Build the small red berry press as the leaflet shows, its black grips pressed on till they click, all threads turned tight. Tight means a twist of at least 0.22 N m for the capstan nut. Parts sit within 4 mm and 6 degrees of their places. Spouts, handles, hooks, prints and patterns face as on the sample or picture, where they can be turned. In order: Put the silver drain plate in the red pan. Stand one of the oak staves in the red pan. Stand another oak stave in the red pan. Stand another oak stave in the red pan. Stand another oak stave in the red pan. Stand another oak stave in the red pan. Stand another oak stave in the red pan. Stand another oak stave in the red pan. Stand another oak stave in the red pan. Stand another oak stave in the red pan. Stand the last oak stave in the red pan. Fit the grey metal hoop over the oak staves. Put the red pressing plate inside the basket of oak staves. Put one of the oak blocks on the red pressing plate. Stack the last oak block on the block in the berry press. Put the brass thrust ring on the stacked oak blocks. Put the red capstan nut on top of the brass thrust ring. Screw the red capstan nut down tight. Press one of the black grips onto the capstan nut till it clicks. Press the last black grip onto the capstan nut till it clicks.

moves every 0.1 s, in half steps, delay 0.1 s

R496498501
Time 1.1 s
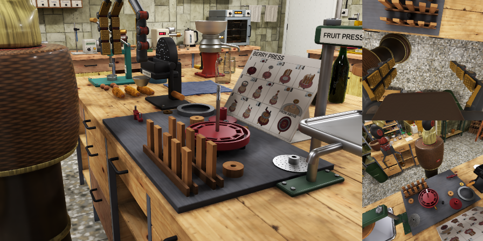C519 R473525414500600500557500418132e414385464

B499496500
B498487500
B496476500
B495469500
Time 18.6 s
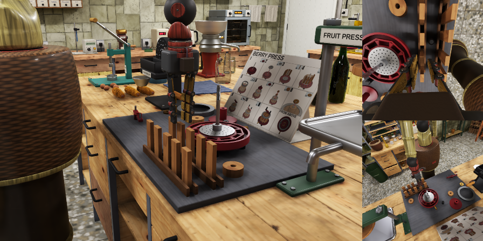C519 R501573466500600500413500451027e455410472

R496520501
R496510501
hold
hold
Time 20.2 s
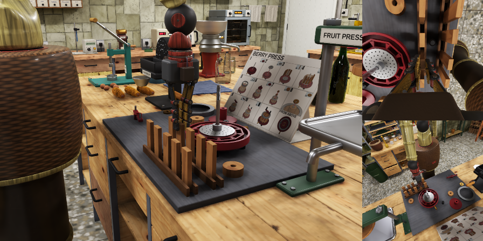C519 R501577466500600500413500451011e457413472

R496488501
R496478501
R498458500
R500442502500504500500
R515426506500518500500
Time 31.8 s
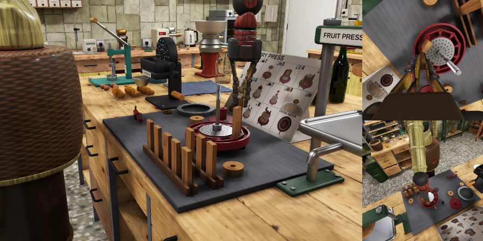C519 R546565487499600501400499503011e471423484

R496508501
R498506500
R498506500
R496506501
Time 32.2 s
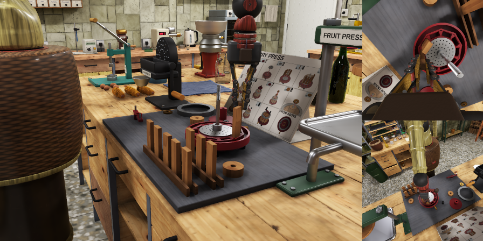C519 R546567487499600501400499503011e471424484

R496506501500500500514
hold
hold
hold
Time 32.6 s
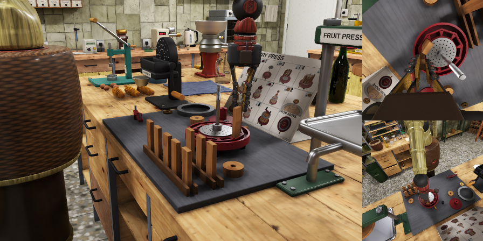C519 R546568487499600501400499503011e472425484

hold
hold
hold
hold
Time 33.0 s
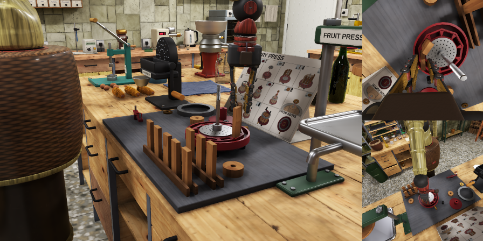C519 R546569487498600501400498503025e472425484

hold
R496496501
hold
hold
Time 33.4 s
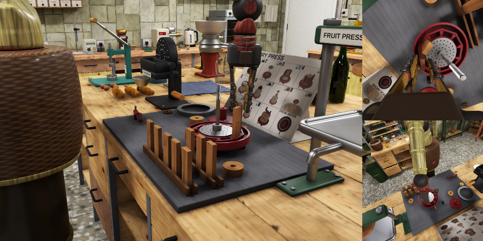C519 R546569487499600501400499503025e472425484

R498472500498500498500
R496450499497500496503
R486434488499496496500
R467442471500490500500
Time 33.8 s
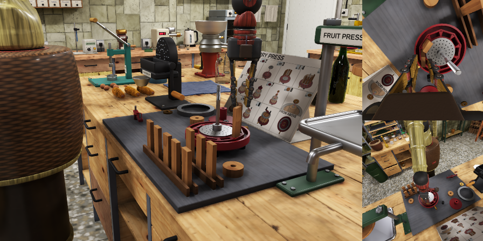C519 R546563487500600500400500502025e470422485

R447458445500480500500
R430476428500472500500
R414492416500468500500
R410498415500466500500
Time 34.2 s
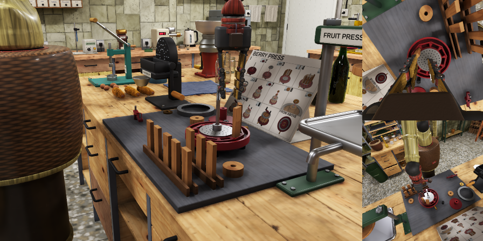C519 R532556473501600501401501485028e460410477

R403512420498466502500
R404522426498466502500
R409534437498468502500
R423540447498474500500
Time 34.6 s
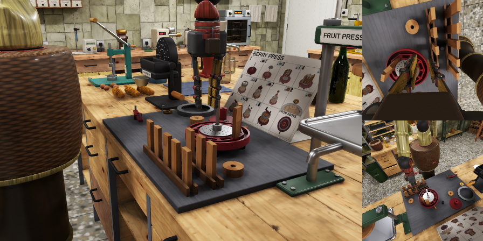C519 R516560459501600501407501464028e454407470

R452540467498484500500
R476536486
R496520499
hold
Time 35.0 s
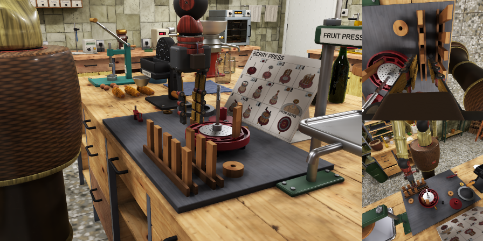C519 R507568453500600500411500455028e453409465

R498496500
hold
hold
hold
